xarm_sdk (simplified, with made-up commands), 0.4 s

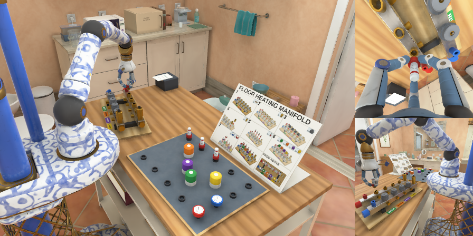R 459 405 139, -1 1 -100, -23 97 1, 22, tips 0 -18 146, 16 9 146, -17 11 146. Base. Camera -97 -944 801, 47 71 -52, 84 -54 1
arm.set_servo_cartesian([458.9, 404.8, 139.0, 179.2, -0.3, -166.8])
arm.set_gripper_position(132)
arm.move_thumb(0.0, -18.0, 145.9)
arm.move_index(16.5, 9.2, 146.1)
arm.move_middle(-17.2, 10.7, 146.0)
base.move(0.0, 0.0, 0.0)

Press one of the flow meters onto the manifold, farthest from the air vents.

arm.set_servo_cartesian([457.2, 403.3, 107.9, 178.4, -0.7, -166.8])
arm.set_gripper_position(44)
arm.move_thumb(0.0, -6.3, 140.8)
arm.move_index(1.6, 0.4, 137.8)
arm.move_middle(-1.8, 1.9, 138.5)
base.move(0.0, -0.2, 0.0)
